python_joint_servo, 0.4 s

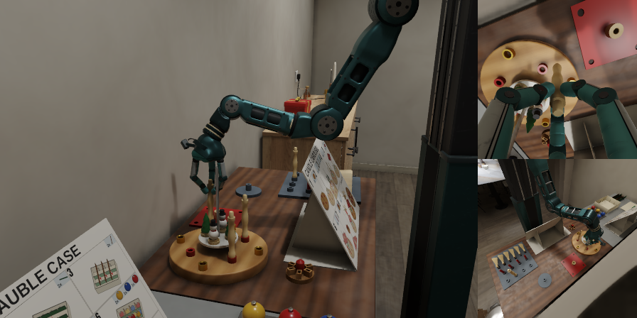R joints -3 21 85 18 -71 151, 557 56 164, 0 -1 -100, -86 -51 0, 10, tips 0 -13 152, 11 7 151, -12 7 152. Torso joints 787. Base. Camera 341 1203 612, 11 -95 -29, -99 -11 -1
arm.servo_j([-0.050, 0.365, 1.491, 0.321, -1.232, 2.641])
arm.gripper.move(0.010)
arm.move_thumb(0.000, -0.013, 0.152)
arm.move_index(0.011, 0.007, 0.151)
arm.move_middle(-0.012, 0.007, 0.152)
torso.move(0.787)
base.move(0.000, 0.000, 0.000)

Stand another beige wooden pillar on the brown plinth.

arm.servo_j([-0.118, 0.399, 1.435, 0.316, -1.207, 2.658])
arm.gripper.move(0.000)
arm.move_thumb(0.000, -0.003, 0.147)
arm.move_index(0.001, -0.001, 0.145)
arm.move_middle(-0.001, -0.001, 0.145)
